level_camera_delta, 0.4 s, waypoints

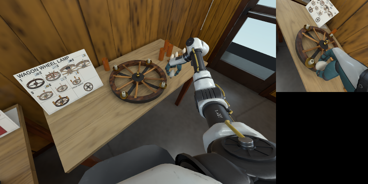R 235 531 584, 0 100 0, -95 0 31, 27, tips 15 24 125, 25 66 126, 7 66 125, -10 43 56, -22 42 50. Base. Camera 1503, 0 78 62, 100 0 0

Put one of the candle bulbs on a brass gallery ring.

R475523499500479500485t502512497i499492498m500496499r500499500l500500500 B500500500
